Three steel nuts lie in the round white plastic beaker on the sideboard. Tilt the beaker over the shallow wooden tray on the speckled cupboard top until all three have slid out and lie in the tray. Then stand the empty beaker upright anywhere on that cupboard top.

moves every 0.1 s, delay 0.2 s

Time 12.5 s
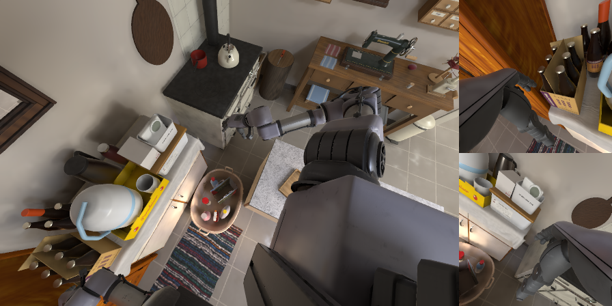C569 R505677347500600500410500543096t515488623i526605624m505606625r484606622l460602603e605602331 L359690184488599510592507538096t515512623i526395624m505394625r484394622l460398603e467646170 E436569

hold
B500496500
B500484500
B500469500
B500456500
B500446500
B500441499
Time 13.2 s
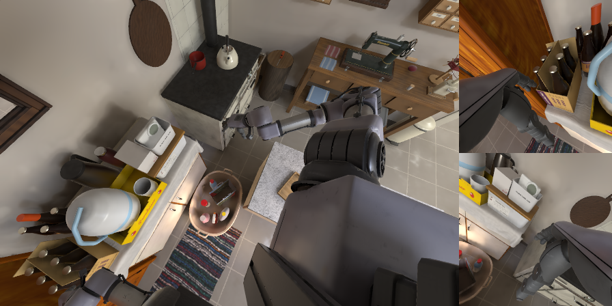C569 R505677347500600500410500543096t515488623i526605624m505606625r484606622l460602603e604602329 L359690184489599510592507538096t515512623i526395624m505394625r484394622l460398603e466646168 E436569

B499442499
B499447500
B500456500
B500469500
B500484500
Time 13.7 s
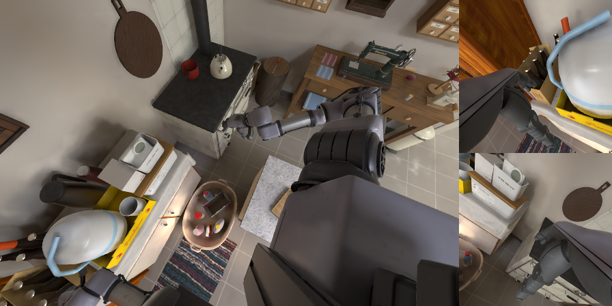C569 R506677347500600500410500543096t515488623i526605624m505606625r484606622l460602603e604602328 L359690184489599510592507538096t515512623i526395624m505394625r484394622l460398603e466646168 E436569

hold
hold
hold
hold
hold
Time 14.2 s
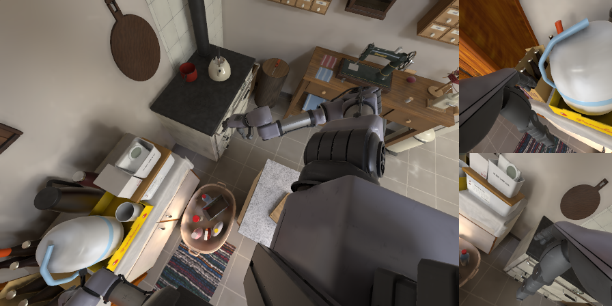C569 R505677347500600500410500543096t515488623i526605624m505606625r484606622l460602603e605602331 L359690184488599510592507538096t515512623i526395624m505394625r484394622l460398603e467646170 E436569

hold
E508499
E528497
E557494
E589491
E618488
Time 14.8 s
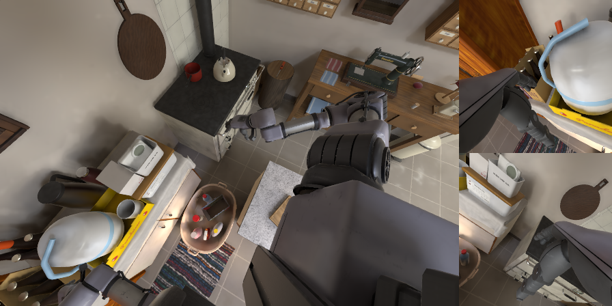C568 R512677346500600500413500549096t515488623i526605624m505606625r484606622l460602603e610602324 L356690193489599510594507533096t515512623i526395624m505394625r484394622l460398603e463646172 E439568

E641485
E654484
E659483
E655484
E641485
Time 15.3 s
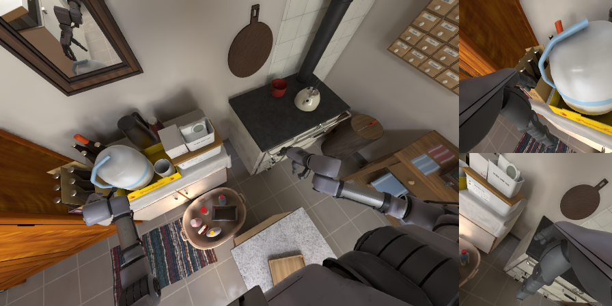C564 R578678313500600500462500593096t515488623i526605624m505606625r484606622l460602603e641603234 L360691290498599515594507467096t515512623i526395624m505394625r484394622l460398603e431647207 E478564

E617488
E587491
E552494
hold
hold
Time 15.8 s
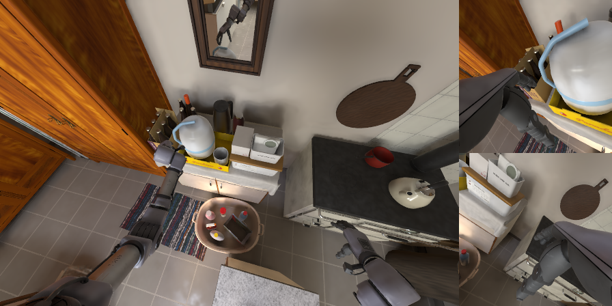C560 R609680246500600500527500596096t515488623i526605624m505606625r484606622l460602603e610604146 L424692363508599513553507416096t515512623i526395624m505394625r484394622l460398603e429649254 E516560

hold
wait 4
Lr500501500
Lr502518501l501505503
Lr504548490l507532506
Lr505563461l512559488
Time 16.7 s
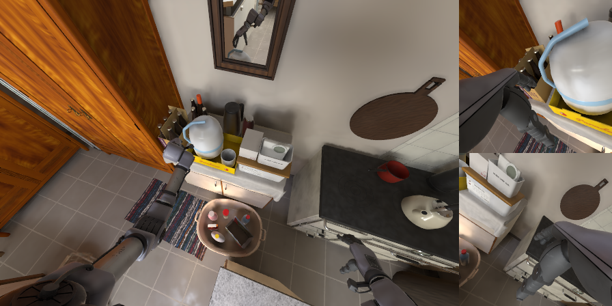C560 R610680240500600500533500595096t515488623i526605624m505606625r484606622l460602603e605604139 L431693367508599513549507413096t515512623i526395624m505394625r484394622l460398603e430649257 E519560

Lr503546449l511557462
Ll506532451
Lr500503479l501508467
Lr500500492l500500489
Lt500499500i500501500m500501500r500500495l500500497
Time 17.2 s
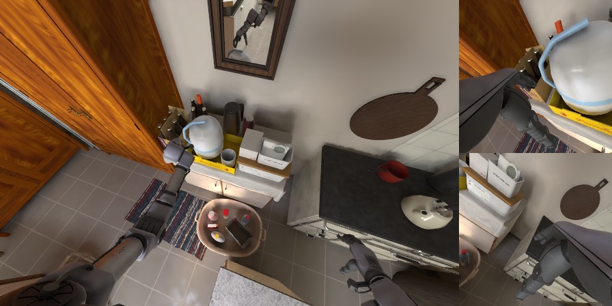C560 R610680240500600500533500595096t515488623i526605624m505606625r484606622l460602603e605604139 L431692367508599513549507413096t515512623i526395624m505394625r489460573l473463567e430649257 E519560

L501500499500502500500t500496501i500504501m500505500
L503499498501504501500t500492501i499508501m500508500
L506498497502507502500t500490501i499510501m500511500
L509498495502510503500t500489501i499511500m500511500
L512498493502513504500t500489500i499510500m500511500
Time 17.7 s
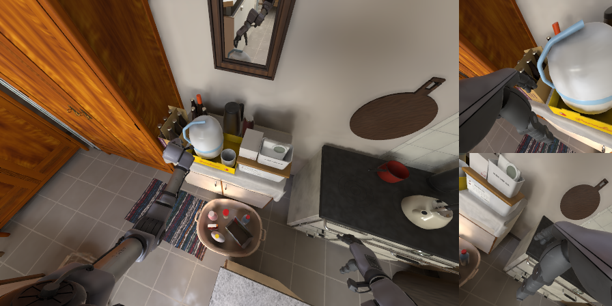C560 R610680240500600500533500595096t515488623i526605624m505606625r484606622l460602603e605604139 L433692366508599514543509410088t515505624i525403626m505402625r489460566l473463560e430649256 E519560

L514497492503515505500t500489500i499510500m500511500
L515497492504516505500t500489500i499510500m500511500
L514497491503517505500t500489500i499511500m500511500
L514496491503517505500t500489500i499511500m500511500
L515496492503517505500t500491500i500504500m500505500
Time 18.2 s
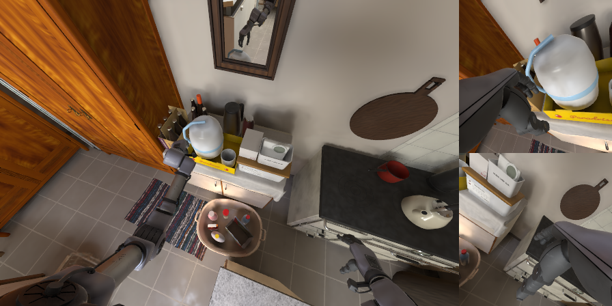C560 R610680240500600500533500595096t515488623i526605624m505606625r484606622l460602603e605604139 L439691362503598517519516403058t515490625i524417626m505417625r489460566l473463560e430651251 E519560

L515497492503517505500t500498500i500504500m500505500
L514496492504517504500t500497500i500502500
L514496492504517504500t500496499i500506499m500504499r500500499l500500499
L515497492503517505500t500500499i500501500m500501500
L517496495503517505500t500499500
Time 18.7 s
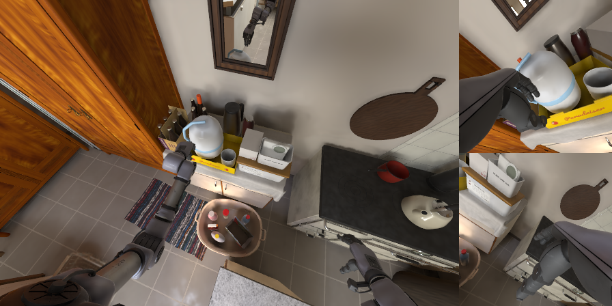C560 R610680240500600500533500595096t515488623i526605624m505606625r484606622l460602603e605604139 L447689358500597523486523404040t515481625i523426626m505427625r489460566l473463560e430653245 E519560

L517496498503517505500
L518497502503517505500r500500501
L520496507503517505500
L521496510503518505500
L521496511504518505500
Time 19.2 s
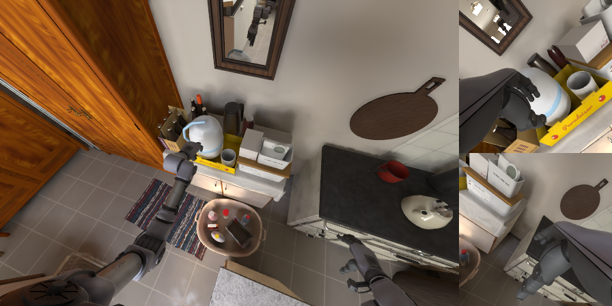C560 R610680240500600500533500595096t515488623i526605624m505606625r484606622l460602603e605604139 L456687357499596529455525414038t515479624i523427626m505427625r489460566l473463559e431653243 E519560

L520497511503517505500
L521496511503517505500
L522495512503517505500
L521496511503517505500
L520497511503517504500
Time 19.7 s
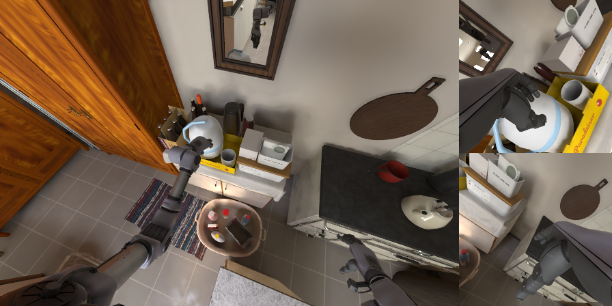C560 R610680240500600500533500595096t515488623i526605624m505606625r484606622l460602603e605604139 L469684364500593536425523438038t515479624i523427626m505427625r489460566l473463559e437650254 E519560

L520497511503517504500
L519496511503516505500
L518496510503515505500
L514497508503512503500
L510498505502508502500
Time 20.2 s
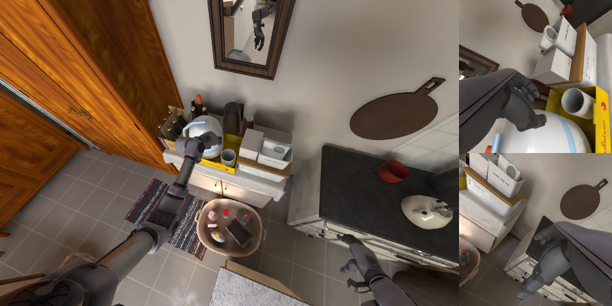C560 R610680240500600500533500594096t515488623i526605624m505606625r484606622l460602603e605604139 L478683369503592540410519462038t515479624i523427626m505427625r489460566l473463559e441646263 E519560

L506500503501505501500
L504500502500502501500
hold
hold
hold
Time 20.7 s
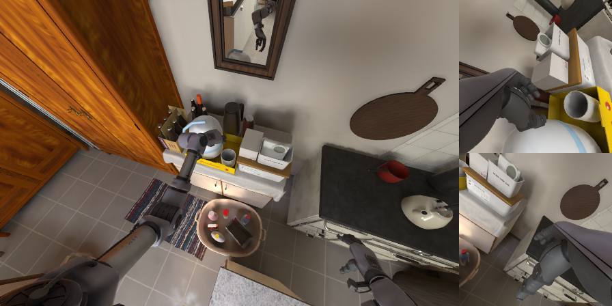C560 R610680240500600500533500595096t515488623i526605624m505606625r484606622l460602603e605604139 L483682372504591542405517473038t515479624i523427626m505427625r489460566l473463559e444643268 E519560

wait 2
R500501500e500501500 L499501500
R500506500e500506500 L499505500e499506500
R500512500e500512500 L500512500e499513500
R500519500e498521499 L500519500e500518500
R500524500e491533497 L501524500e500521500
R499526500e489536497 L500525500e500521500
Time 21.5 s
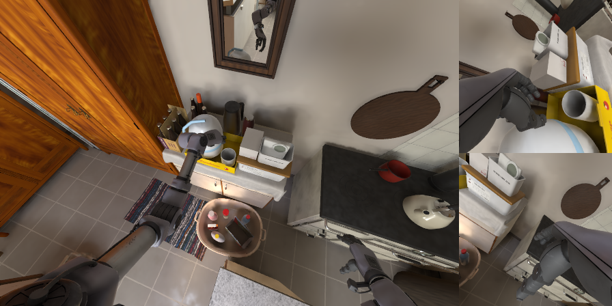C560 R610680240500600500533500595096t515488623i526605624m505606625r484606622l460602603e605605139 L482682372504591542405517473038t515479624i523427626m505427625r489460566l473463559e444643268 E519560

R499524500e492530498 L500523500e499521500
R501522500e498524500 L500522500e499521500
R500520500e500520500 L500520500e499521500
R500520500e501520500 L500520500e499521500
R500520500e502519501 L500521500e500521500
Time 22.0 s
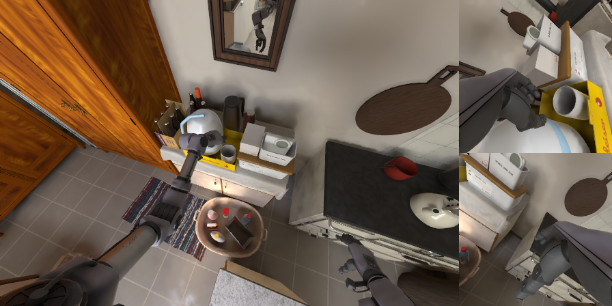C560 R610682240500600500533500594096t515488623i526605624m505606625r484606622l460602603e601608138 L482684372504591542405517473038t515479624i523427626m505427625r489460566l473463559e444642268 E519560

R500520500e502518501 L500520500e500521500
R500521500e499522500 L500520500e500521500
R500522500e498523500 L500522500e499522500
R500521500e500521500 L500521500e500521500
R500518500e505514501 L501518500e500521500
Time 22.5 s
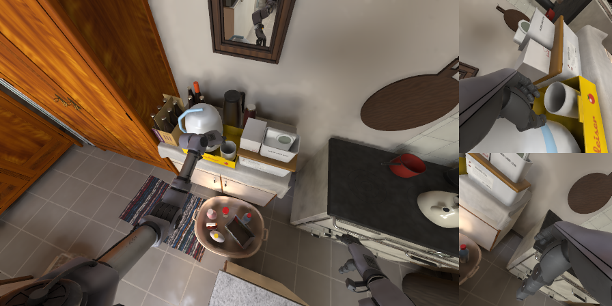C560 R610682240500600500533500594096t515488623i526605624m505606625r484606622l460602603e601608138 L482684372504591542405517473038t515479624i523427626m505427625r489460566l473463559e444642268 E519560

R500513500e516501505 L500513500e499521500
R500506500e513496504 L500506500e499512500
Re504499502
hold
hold
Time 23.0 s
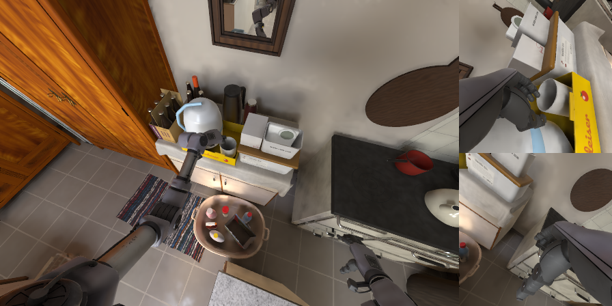C560 R610679240500600500533500594096t515488623i526605624m505606625r484606622l460602603e606604140 L483681372504591542405517473038t515479624i523427626m505427625r489460566l473463559e444643268 E519560

hold
L502504502
L504508504
L507514506
L507519507
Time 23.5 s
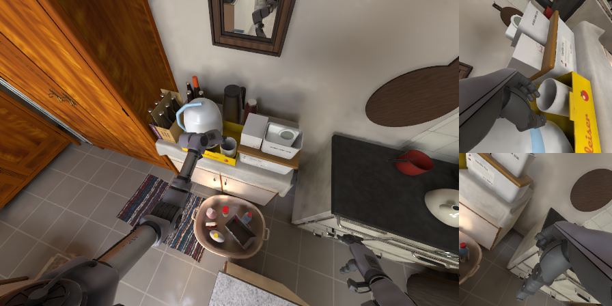C560 R610680240500600500533500594096t515488623i526605624m505606625r484606622l460602603e605604139 L483683373504591542405517472038t515479624i523427626m505427625r489460566l473463559e445642269 E519560

L506522506500501499500
L504522504
L501522502
L501521501
L500519500
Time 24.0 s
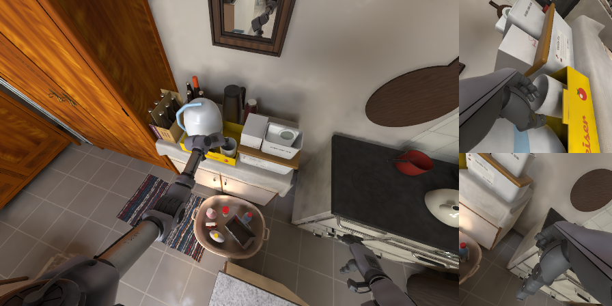C560 R610680240500600500533500595096t515488623i526605624m505606625r484606622l460602603e605604139 L486694375505591542405518473038t515479624i523427626m505427625r489460566l473463559e447640272 E519560

L500516500
L500510500
L500504501
L500502500
hold
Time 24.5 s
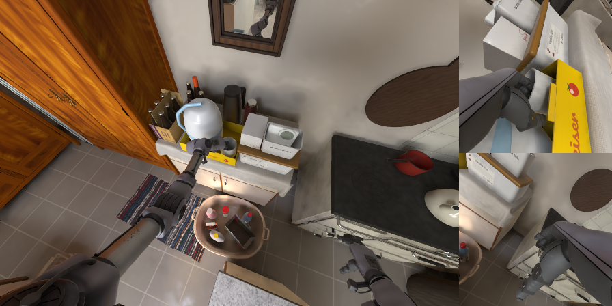C560 R610680240500600500533500595096t515488623i526605624m505606625r484606622l460602603e605604139 L486701375505591542405518473038t515479624i523427626m505427625r489460566l473463559e448638275 E519560

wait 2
Lt500498500i500503500m500502500
Lt500495500i499506500m500505500
Li499506500
Lt500495500i499506500m500505500
Lt500496500i499506500m500505500
Lt500496500i499507500m500505500
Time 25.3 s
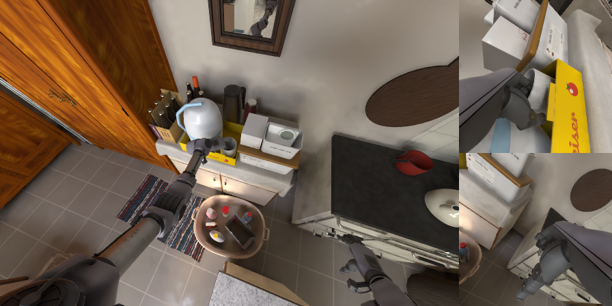C560 R610680240500600500533500595096t515488623i526605624m505606625r484606622l460602603e605604139 L486702375505591542405518473029t515475624i522432626m505431625r489460566l473463559e448638275 E519560

Lt500496500i499507500m500505500
Lt500496500i499507500m500505500
Lt500496500i499507499m500505500
Lt500496500i499507499m500505500
Lt500495500i499506500m500505500
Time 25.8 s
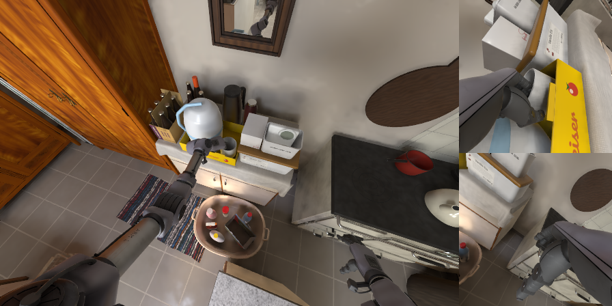C560 R610680240500600500533500595096t515488623i526605624m505606625r484606622l460602603e605604139 L486702375505591542405518473015t515470624i521441626m505438625r489460566l473463559e448638275 E519560

Lt500495500m500505500
Lt500495500i500500499m500505500
Lt500499500i500501499m500501500
Lt501488496i499508497m500505497r500500498
Lt502478491i499514495m500510494r500500497l500500498
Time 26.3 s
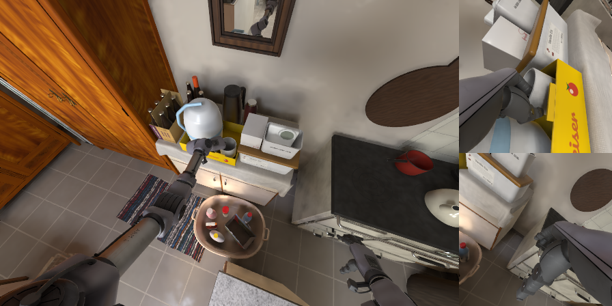C560 R610680240500600500533500595096t515488623i526605624m505606625r484606622l460602603e605604139 L486702375505591542405518473005t515465625i521448626m505444626r489460566l473463559e448638275 E519560

L500500500t503475489i499515494m500512493
L500496500t503475489i499515494r500500497l500500497
L500491500t504475489i499515494m500512494r500500497
L500482500l500500498
L501473501t505474489i499515494r500500497l500500498
